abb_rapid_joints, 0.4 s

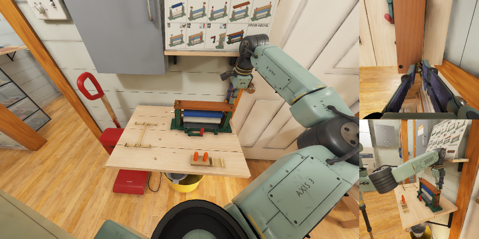R joints 46 106 -76 81 -79 99 -71, 812 -29 192, 13 4 -99, 94 32 14, 15. Torso joints 604. Base. Head 21 43. Camera 233 30 539, 68 26 -69, 36 -93 0
MoveAbsJ [46.0,105.7,-76.0,80.5,-79.3,98.8,-71.3], vmax, fine, tool0;
g_MoveTo 14.8;
Set_torso [604.2];
Set_base [0.0,0.0,0.0];
Set_head [21.1,43.4];

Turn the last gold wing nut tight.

MoveAbsJ [46.7,108.3,-78.9,80.7,-76.4,95.9,-17.3], vmax, fine, tool0;
g_MoveTo 12.4;
Set_base [0.1,-0.1,0.0];
Set_head [21.0,43.3];
